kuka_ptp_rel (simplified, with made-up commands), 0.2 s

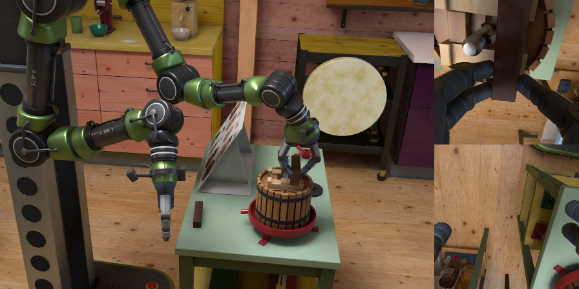R joints 2 -20 133 -38 -97 -118, 337 -300 187, 0 0 -100, -27 96 0, 106, tips 0 -62 145, 12 61 146, -12 61 147. L joints -30 30 78 -22 -75 -146, 631 -52 213, -1 0 -100, 100 7 -1, 18, tips 0 16 145, 12 -18 146, -12 -19 146. Torso joints 630. Base. Camera 606 -1233 856, -14 89 -44, 99 17 2

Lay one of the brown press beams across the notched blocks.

R: GRIP(107.1)
L: PTP_REL {A1 -0.25, A2 0.33, A3 -1.67, A4 -0.93, A5 0.11, A6 0.65}
L: GRIP(2.7)
